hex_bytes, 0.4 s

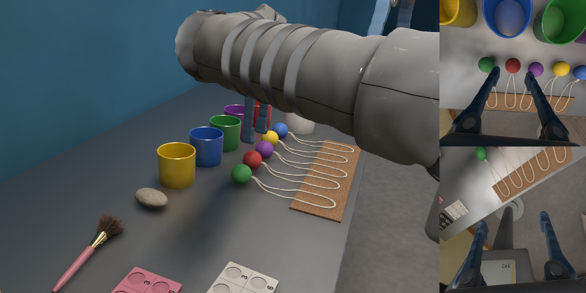R 307 136 689, 0 100 0, 72 0 69, 124. L 103 351 854, 0 100 0, 50 0 87, 61. Camera 455, 2 42 91, 100 -5 0

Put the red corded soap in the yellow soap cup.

8007FF8008008008000007F58028F780080080081F
